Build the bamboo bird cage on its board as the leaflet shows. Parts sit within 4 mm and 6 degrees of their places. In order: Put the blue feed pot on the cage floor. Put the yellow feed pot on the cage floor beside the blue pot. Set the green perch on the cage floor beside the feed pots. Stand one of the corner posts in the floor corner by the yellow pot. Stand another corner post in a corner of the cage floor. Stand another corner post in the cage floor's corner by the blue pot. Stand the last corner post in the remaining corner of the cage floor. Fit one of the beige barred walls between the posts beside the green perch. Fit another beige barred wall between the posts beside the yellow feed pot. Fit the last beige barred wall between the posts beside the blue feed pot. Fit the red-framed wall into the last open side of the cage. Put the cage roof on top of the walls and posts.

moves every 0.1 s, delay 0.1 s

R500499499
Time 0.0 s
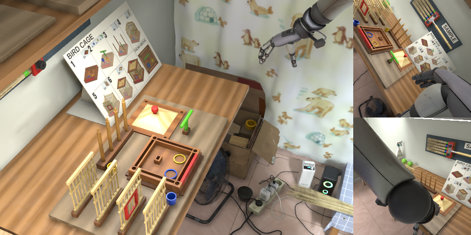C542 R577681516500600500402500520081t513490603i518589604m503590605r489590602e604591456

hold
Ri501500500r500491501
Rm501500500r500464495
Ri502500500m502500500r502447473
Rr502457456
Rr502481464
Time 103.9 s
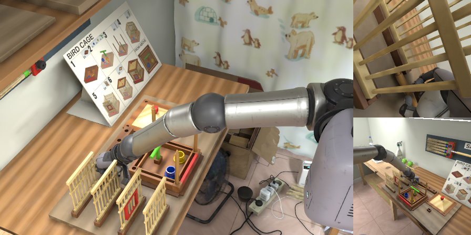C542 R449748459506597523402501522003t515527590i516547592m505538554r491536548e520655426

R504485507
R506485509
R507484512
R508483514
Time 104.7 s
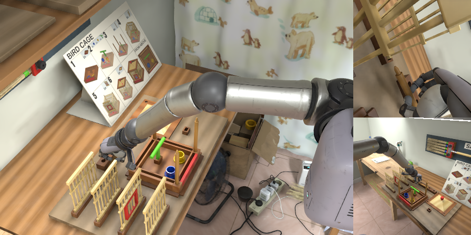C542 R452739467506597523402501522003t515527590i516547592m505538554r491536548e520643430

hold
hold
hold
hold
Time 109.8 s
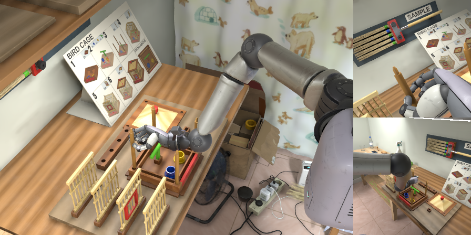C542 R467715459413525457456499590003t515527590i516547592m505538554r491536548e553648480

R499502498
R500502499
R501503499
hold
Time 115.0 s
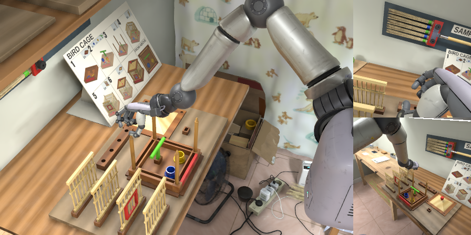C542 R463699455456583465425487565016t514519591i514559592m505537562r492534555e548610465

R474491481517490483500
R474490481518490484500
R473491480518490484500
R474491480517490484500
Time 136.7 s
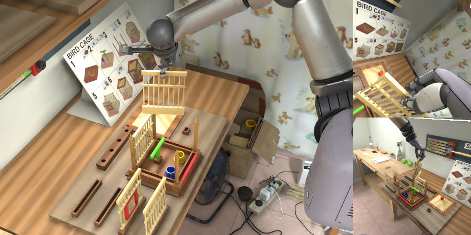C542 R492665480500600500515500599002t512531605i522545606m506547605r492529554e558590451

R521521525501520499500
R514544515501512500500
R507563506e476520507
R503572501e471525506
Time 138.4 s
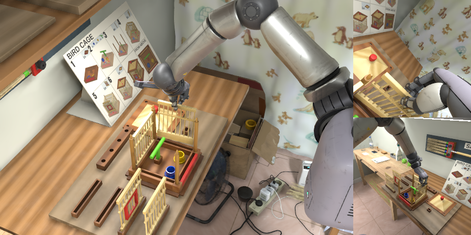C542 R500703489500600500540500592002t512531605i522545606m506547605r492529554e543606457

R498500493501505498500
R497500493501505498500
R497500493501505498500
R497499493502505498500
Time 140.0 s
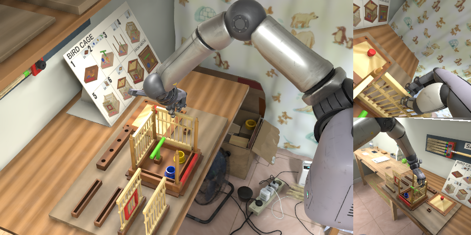C542 R498708486504600502549496587002t512531605i522545606m506547605r492529554e538612454

R500505499
R500505499
R501505499
R501504499
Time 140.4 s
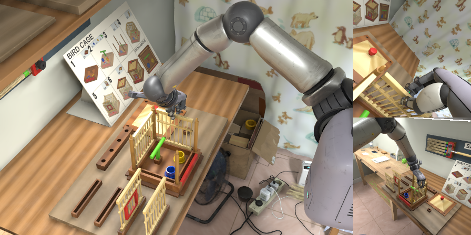C542 R498710486504600502549496587002t512531605i522545606m506547605r492529554e537613454

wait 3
Rt501512496i498494498m499495498r500499501
Rt499500500i500499500m500499500r500500501
Rt500499500i500502500m500501500r500500499
Rt500498500i500503500m500503500r500501499
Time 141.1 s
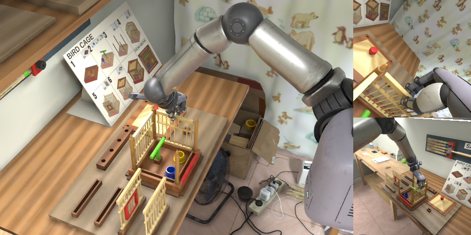C542 R498711486504600502549496587004t512530605i522545606m506547606r492529555e536614454

Rt500497499i501506500m500504499
Rt501493500i501513500m500508500r500501501
Rt501490499i500515498m500508500r500502501
Rt501495500i499508498r500503501
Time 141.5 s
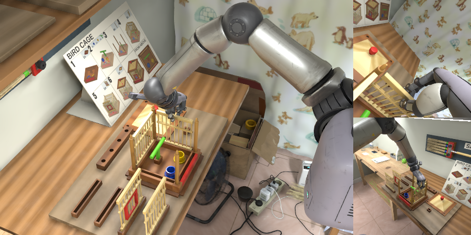C542 R498711486504600502549496587013t512525605i522550607m506552605r492530554e536614454

Ri498504499r500503501
Rt500501500i499500500m499501500
hold
hold
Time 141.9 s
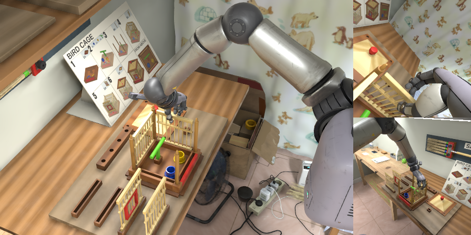C542 R498711486504600502549496587025t513520604i520558605m506557605r492533555e536614454

R500494499
R500486499
R500477495500497500500
R499472487500492500500
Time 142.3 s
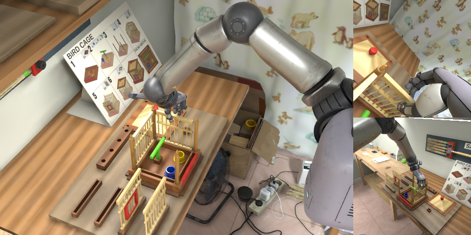C542 R498710486504600502549496587024t513521604i520558605m505558605r492533555e537613454

R498474478500486500500
R496483470500481500500e506478484
R495492465499478500500e503482482
R494499463499476500500
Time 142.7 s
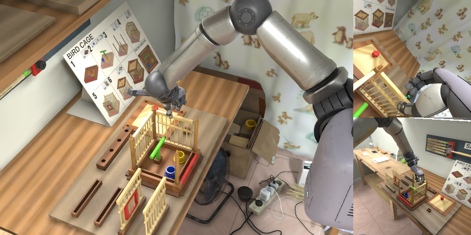C542 R497702481504600502539496592024t513521604i520558605m505558605r492533555e540607452

R495502462499475500500
R495502462499475500500
R495502461499475500500
R494502461499475500500
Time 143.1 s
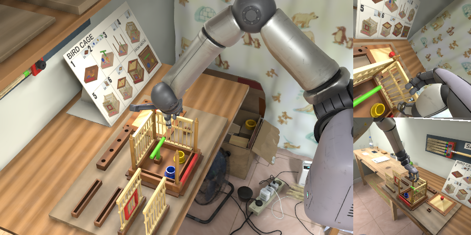C542 R495703470503600503514497599024t513521604i520558605m505558605r492533555e540602446

R494502461499475500500
R494502461499475500500
R494502461499474500500
R495502462499474501500
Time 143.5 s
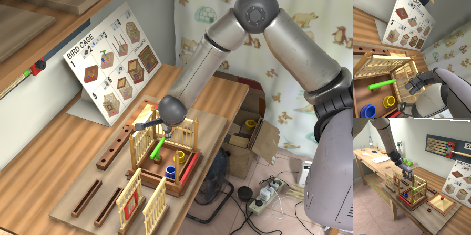C542 R493703459503600502487498599024t513521604i520558605m505558605r492533555e540600441

R495502461499474501500
R495502462499475501500e498495482
R494502461499475500500
R494502462499475500500
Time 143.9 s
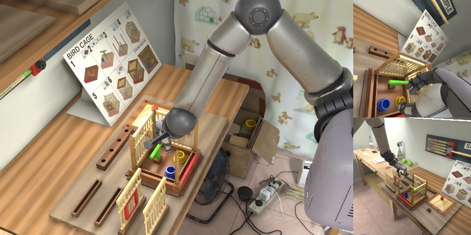C542 R492704447501600502460499592024t513521604i520558605m505558605r492533555e540598437

R494503462499475500500
R494502462499475500500
R494503462499475500500
R494502461499474500500
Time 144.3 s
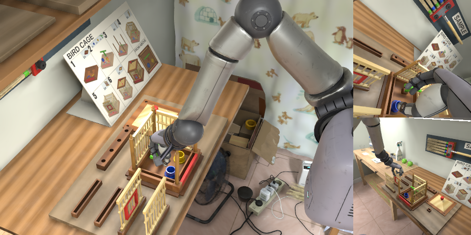C542 R490705435501600502438499578024t513521604i520558605m505558605r492533555e539597432

R494502461499474501500
R494502462499474501500
R495505464499476501500
R495511467499478500500
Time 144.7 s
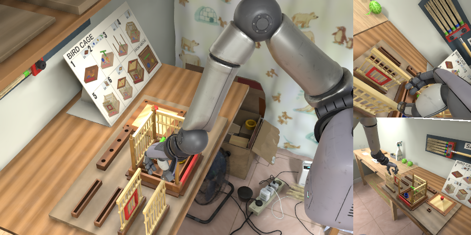C542 R488706424500600501419500558024t513521604i520558605m505558605r492533555e539597429

R496516474499483500500
R497521484
R499519492
hold
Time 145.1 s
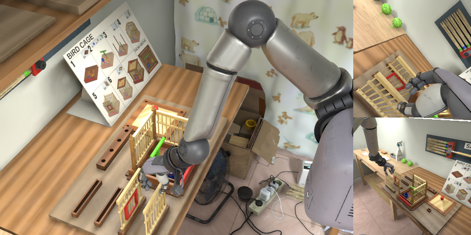C542 R486710415500600500409500540024t513521604i520558605m505558605r492533555e535601428

hold
hold
hold
hold
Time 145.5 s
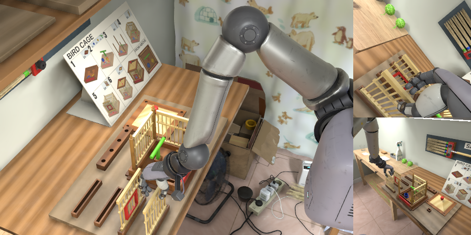C542 R486713414500600500408500539024t513521604i520558605m505558605r492533555e533603429

R500500498t500505500i500495500m500495500
R499500496
Rt500505500i500495500m500495500
Rt500504500i500494500m500495500
R500500498t500504500i500494500m500495500
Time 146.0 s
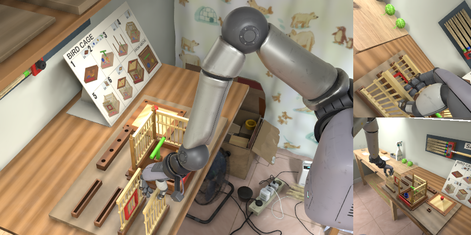C542 R486714414500600500408500539015t513525604i520553605m505553605r492533555e533603428

Rt500504500i499494500m500495500
Rt500504500i499494500m500494500
Ri500494500m500494500
Rt500504499i500497499m500498499
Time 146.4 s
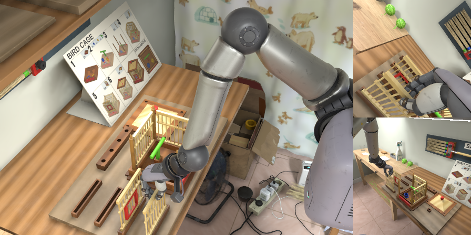C542 R486714413500600500408500539006t513529605i520547606m505547606r492533555e533604428

Rt501513496i498495497m500496497r500501499
Rt502521492i497491495m500493495r500500497
Rt503523491i497490495m499491495
Rt503522491i498488495m499490495r500500498
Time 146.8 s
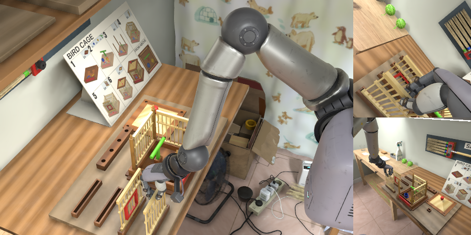C542 R486714413500600500408500539003t512530605i520546606m506546605r492534554e533604428

Rr500500498
Rr500497500
Ri496488495
hold
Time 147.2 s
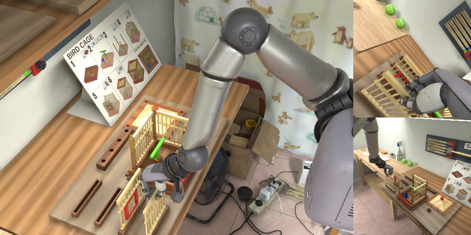C542 R486714413500600500408500539003t513530605i521545606m506546605r492532552e533604428

Rr500498502
hold
Rr500498502
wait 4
R500490499
R500478499
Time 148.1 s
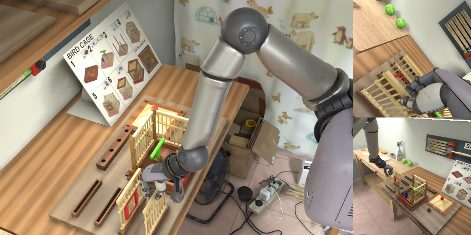C542 R486714413500600500408500539003t513530605i520546606m506546605r492528555e533604428

R500460499
R501445499
R501433500500501500500e547455488
R501428502500503500500e551458492
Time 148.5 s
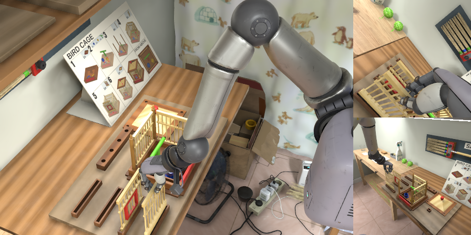C542 R486705413500600500408500539003t513530605i520546606m506546605r492528555e539596426

R500430506500508500500e548466500
R499437510500514500500
R499454514500520500500
R499470516500523499500
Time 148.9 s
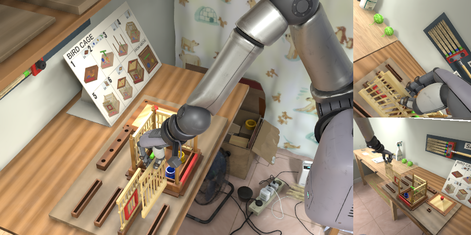C542 R485683415499600500411499546003t513530605i520546606m506546605r492528555e554585426

R499484518500525499500
R498491518500526499500
R498494519500526500500
R498495519500526500500
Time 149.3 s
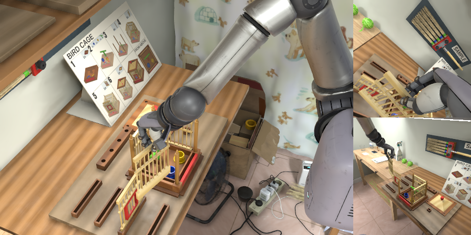C542 R485675421500600500425500566003t513530604i520546606m506546605r492528555e557583427

R498495520501526500500
R498495520501527500500e491504494
R498495519501526500500e490505494
R498495519500526500500e490505495
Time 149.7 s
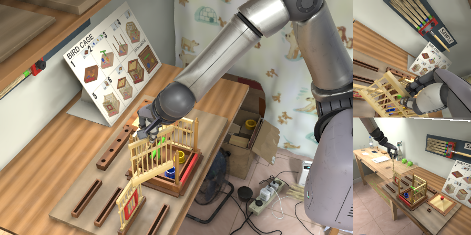C542 R484674427500600500447500585003t513530604i520546606m506546605r492528555e554584426

R498495519500526500500
R498495519500526500500
R498495519500526500500
R498495519501526500500
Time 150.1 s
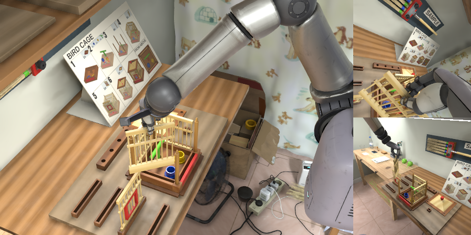C542 R483673433500600500472500596003t513530604i520546606m506546605r492528555e551586425

R498495519501526500500
R498495519501526500500
R499496520500526500500
R499498519500526500500
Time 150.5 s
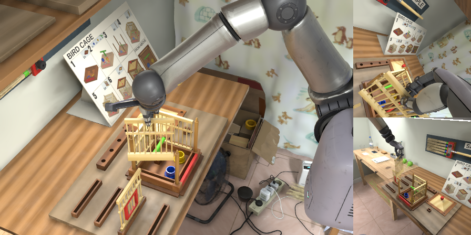C542 R482671439500600500500500600003t513530604i520546606m506546605r492528555e547589425

R499508519500526500500e482516502
R498522518500525500500e478521502
R498542514500520500500e473527501
R499558509500514500500e471532502
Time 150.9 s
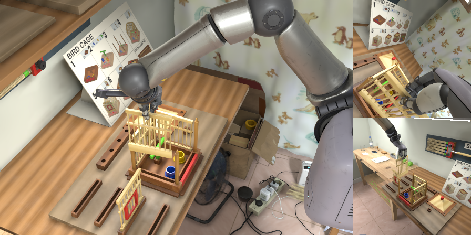C542 R482673445500600500528500596003t513530604i520546606m506546605r492528555e542593427

R500566505e472534501
R501566502e474534500
R501555500
R501541499
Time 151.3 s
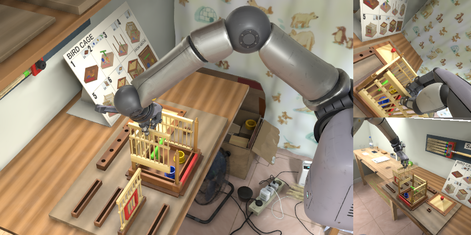C542 R481692448501600500539500592003t513530604i520546606m506546605r492528555e533603427

R501524499
R501512499
hold
hold
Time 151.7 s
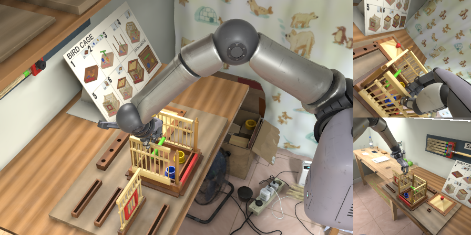C542 R481702448501600500539500592003t513530604i520546606m506546605r492528555e529609427

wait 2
R501499500
R502499502
R503499504
R504499505
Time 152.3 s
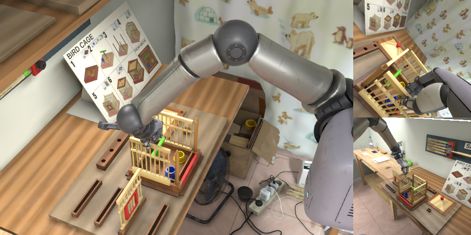C542 R481703448501600500539500592003t513530604i520546606m506546605r492528555e529609427

R504500505
R504500505
R504500505
R504500506
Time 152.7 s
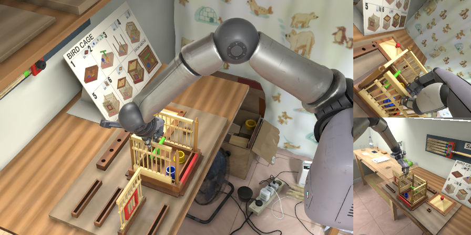C542 R482703450501600500539500592003t513530604i520546606m506546605r492528555e529609428

R504499506501500499500
R504499506
R503500505
R502503503
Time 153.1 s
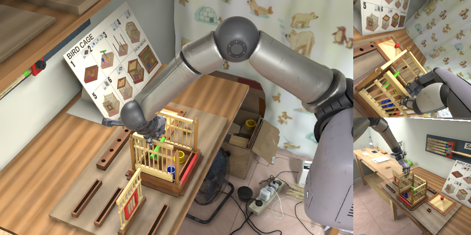C542 R483703452501600500539499592003t513530604i520546606m506546605r492528555e530609429

R502505501
R501506499
R501506499
R500506499
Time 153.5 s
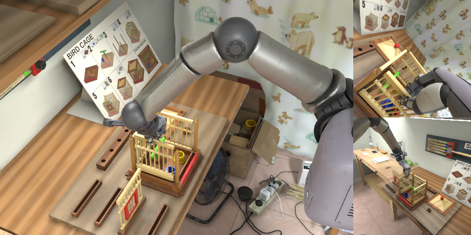C542 R484705453502600501539499592003t513530604i520546606m506546605r492528555e529610429

R500506499
R501506499
R501506499
R501506499
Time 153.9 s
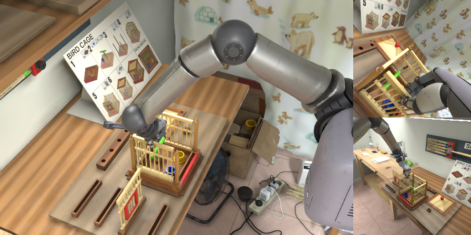C542 R484707453502600501539499592003t513530604i520546606m506546605r492528555e529611429

R501506499
R501506499
R501506499
R501506499
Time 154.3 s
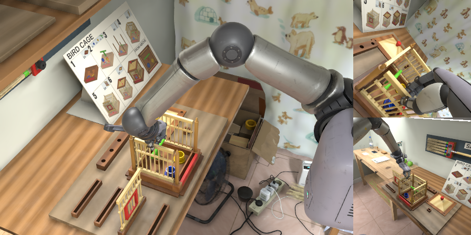C542 R484709453501600501539499592003t513530604i520546606m506546605r492528555e528612429

R500505499
hold
hold
R501500499
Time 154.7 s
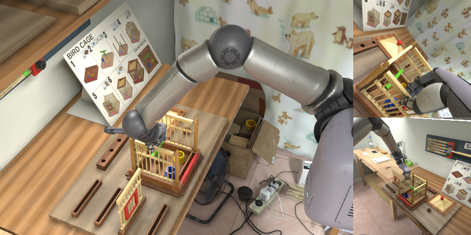C542 R484711453501600501539499592003t513530604i520546606m506546605r492528555e527614430

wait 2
Rt502516494i498491496m499492496r500500501
Rt501506498i499497499m500497499
Rt500499500i500501500m500501500r500500499
Rt500498500i500502500m500502500r500500499
Rt500497500i500503500m500503500
Rt500496500i500504500m500504500
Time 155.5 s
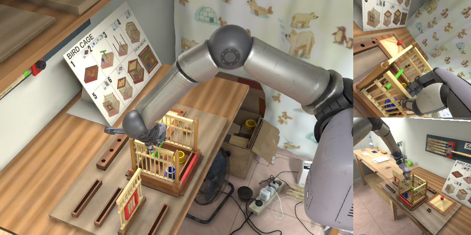C542 R484711453501600501539499592006t513528605i520547606m506547606r492528555e527614430

Rt500491500i500511500m500510500r500503501
Rt500494500i500509500r500504501
Rr500504501
hold
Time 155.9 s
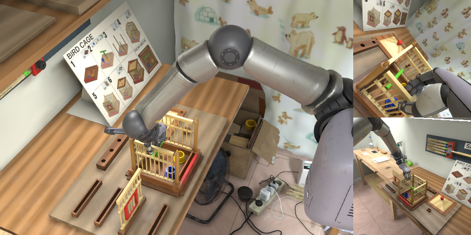C542 R484711453502600501539499592022t513521605i520556606m506556605r492531555e527614430

Rr500502500
hold
hold
hold
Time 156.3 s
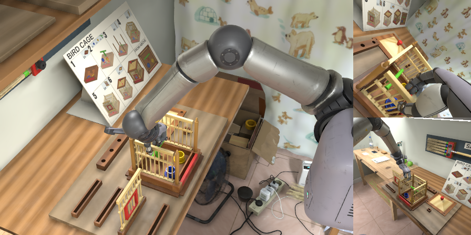C542 R484711453501600501539499592025t513520605i520558606m506558605r492534556e527614430

R501497499
R501490499
R500481498500499500500e506488497
R499474495500495500500e510482495
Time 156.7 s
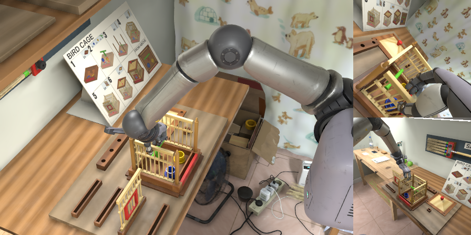C542 R484710453501600501539499592025t513520605i520558606m506558605r492534556e527613430

R497472492500489500500e511479492
R495479487500483500500
R494489484500479500500
R493497482500476500500
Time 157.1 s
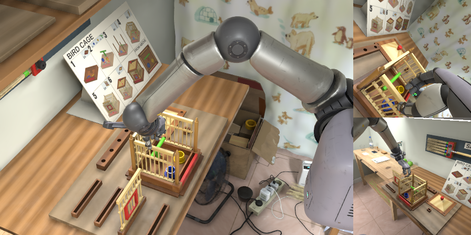C542 R483703451501600501531499595025t513520605i520558606m506558605r492534556e530608428

R492501482500475500500
R492502481499474500500
R492502481499474500500
R492502481499474501500
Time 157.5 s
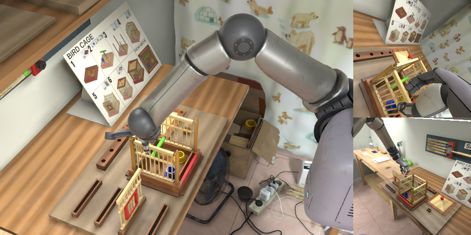C542 R480703446501600501505499600025t513520605i520558606m506558605r492534556e532605425

R492502481500475501500e503495489
R492503481500475500500e503495488
R492503481500475500500
R493503482500474500500
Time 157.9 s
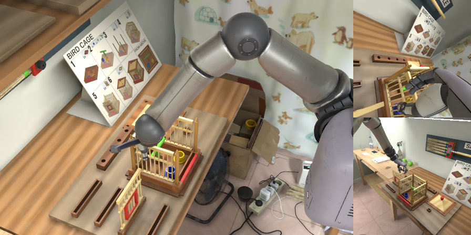C542 R478704440501600501478500598025t513520605i520558606m506558605r492534556e533603422

R493502482500474500500
R493502482500474500500
R492502482499475500500
R492503481499475500500
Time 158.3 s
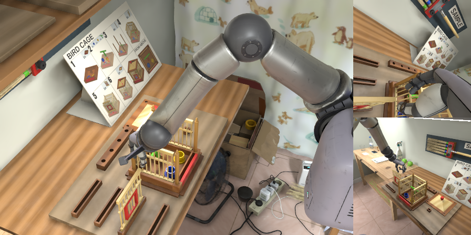C542 R475705435501600501452500588025t513520605i520558606m506558605r492534556e534602419

R492503482499475500500
R492503482500474500500e501499502
R492502482500474501500e500500504
R492502481499475501500e500500504
